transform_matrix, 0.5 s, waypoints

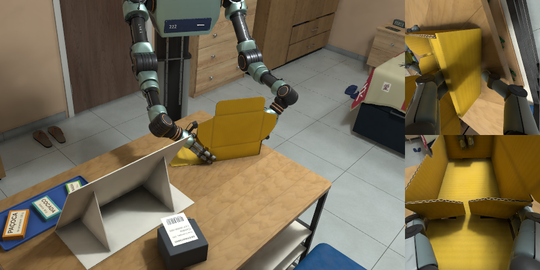R 628 -87 22, 2 79 -61, 100 -1 1, 126, tips 0 -92 135, 12 76 144, -12 73 146. L 625 135 31, 11 -64 -76, 14 77 -63, 35, tips 0 25 146, 12 -28 147, -12 -27 146. Base. Camera 1807 -626 955, -76 34 -56, 36 93 7
right matrix: -0.002 1.000 0.019 0.628 0.610 -0.013 0.792 -0.087 0.792 0.013 -0.610 0.022; gripper: 0.126; thumb: 0.000 -0.092 0.135; index: 0.012 0.076 0.144; middle: -0.012 0.073 0.146
left matrix: -0.984 0.143 0.108 0.625 0.041 0.766 -0.642 0.135 -0.174 -0.627 -0.759 0.031; gripper: 0.035; thumb: 0.000 0.025 0.146; index: 0.012 -0.028 0.147; middle: -0.012 -0.027 0.146
base: 0.000 0.000 0.000

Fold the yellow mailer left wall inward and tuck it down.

right matrix: -0.006 1.000 0.021 0.628 0.615 -0.013 0.788 -0.088 0.788 0.017 -0.615 0.021; thumb: 0.000 -0.076 0.144; index: 0.012 0.064 0.148; middle: -0.012 0.064 0.149
left matrix: -0.985 0.111 0.132 0.624 0.044 0.901 -0.431 0.120 -0.167 -0.419 -0.893 0.042; gripper: 0.033; thumb: 0.000 0.026 0.146; index: 0.012 -0.025 0.147; middle: -0.012 -0.024 0.147
base: 0.000 -0.001 0.000
